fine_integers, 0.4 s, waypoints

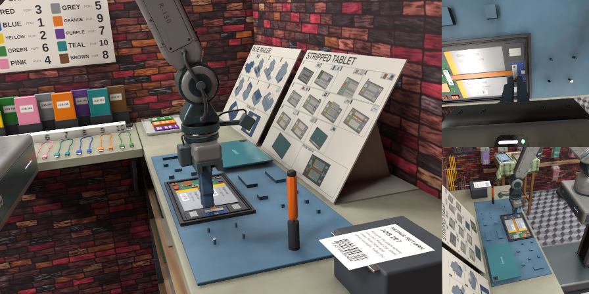R 505 16 35, 0 0 -100, 6 -100 0, 6. Base. Camera 406 -747 359, 17 95 -28, 98 -19 -8
50454,1609,3540,-31400,-896,16,555,0,0,0

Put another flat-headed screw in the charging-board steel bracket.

50454,1609,2740,-31417,-1052,73,656,-7,1,-4
